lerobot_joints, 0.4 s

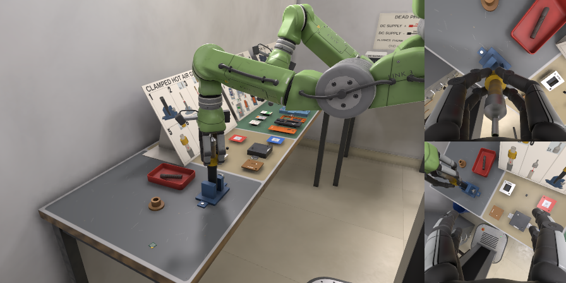R joints 5 -33 56 105 148 139 -155, 431 -137 231, 32 33 -89, 35 -91 -21, 126, tips 18 -74 147, 18 74 147, -18 74 147, -18 -74 147. L joints -13 -9 68 41 136 124 -89, 514 99 119, 0 0 -100, 52 -85 0, 4, tips 21 6 143, 18 -13 145, -18 -14 145, -18 15 146. Torso joints 790. Base. Camera 262 742 492, 33 -85 -42, -94 -35 -3
{"right_j1.pos": 4.5, "right_j2.pos": -33.4, "right_j3.pos": 56.4, "right_j4.pos": 105.3, "right_j5.pos": 148.4, "right_j6.pos": 138.9, "right_j7.pos": -155.2, "right_grip.pos": 100, "right_thumb_x.pos": 18.4, "right_thumb_y.pos": -73.8, "right_thumb_z.pos": 146.7, "right_index_x.pos": 18.4, "right_index_y.pos": 73.6, "right_index_z.pos": 146.7, "right_middle_x.pos": -18.4, "right_middle_y.pos": 73.6, "right_middle_z.pos": 146.7, "right_ring_x.pos": -18.4, "right_ring_y.pos": -73.6, "right_ring_z.pos": 146.7, "left_j1.pos": -13.0, "left_j2.pos": -9.1, "left_j3.pos": 67.8, "left_j4.pos": 41.5, "left_j5.pos": 136.4, "left_j6.pos": 124.3, "left_j7.pos": -89.2, "left_grip.pos": 3, "left_thumb_x.pos": 21.0, "left_thumb_y.pos": 6.3, "left_thumb_z.pos": 143.5, "left_index_x.pos": 18.4, "left_index_y.pos": -13.3, "left_index_z.pos": 145.2, "left_middle_x.pos": -18.4, "left_middle_y.pos": -13.6, "left_middle_z.pos": 145.1, "left_ring_x.pos": -18.4, "left_ring_y.pos": 14.7, "left_ring_z.pos": 145.8, "t1.pos": 789.5, "forward.pos": 0.0, "left.pos": 0.0, "turn_left.pos": 0.0}

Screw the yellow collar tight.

{"right_j1.pos": 4.6, "right_j2.pos": -33.2, "right_j3.pos": 56.4, "right_j4.pos": 105.0, "right_j5.pos": 148.5, "right_j6.pos": 138.9, "right_j7.pos": -155.3, "right_grip.pos": 100, "right_thumb_x.pos": 18.4, "right_thumb_y.pos": -73.8, "right_thumb_z.pos": 146.7, "right_index_x.pos": 18.4, "right_index_y.pos": 73.6, "right_index_z.pos": 146.7, "right_middle_x.pos": -18.4, "right_middle_y.pos": 73.6, "right_middle_z.pos": 146.7, "right_ring_x.pos": -18.4, "right_ring_y.pos": -73.6, "right_ring_z.pos": 146.7, "left_j1.pos": -13.0, "left_j2.pos": -9.4, "left_j3.pos": 70.1, "left_j4.pos": 38.3, "left_j5.pos": 137.2, "left_j6.pos": 122.8, "left_j7.pos": -109.6, "left_grip.pos": 0, "left_thumb_x.pos": 18.0, "left_thumb_y.pos": -7.6, "left_thumb_z.pos": 135.5, "left_index_x.pos": 18.4, "left_index_y.pos": 14.8, "left_index_z.pos": 130.2, "left_middle_x.pos": -18.4, "left_middle_y.pos": 13.3, "left_middle_z.pos": 131.1, "left_ring_x.pos": -18.4, "left_ring_y.pos": -15.4, "left_ring_z.pos": 129.8, "t1.pos": 789.5, "forward.pos": -0.1, "left.pos": -0.1, "turn_left.pos": 0.0}
